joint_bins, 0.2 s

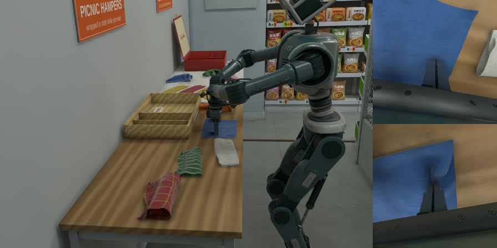R joints 72 38 -93 98 74 -78 63, 443 -150 17, -1 1 -100, -1 -100 -1, 2. L joints 74 18 -97 89 75 -79 -108, 442 32 16, 0 0 -100, 1 100 0, 2. Torso joints 418. Base. Camera 318 1829 706, 14 -93 -34, -99 -13 -4

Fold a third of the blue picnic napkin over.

127 128 128 127 128 128 128 0 127 128 128 127 128 129 128 0 128 128 128 128
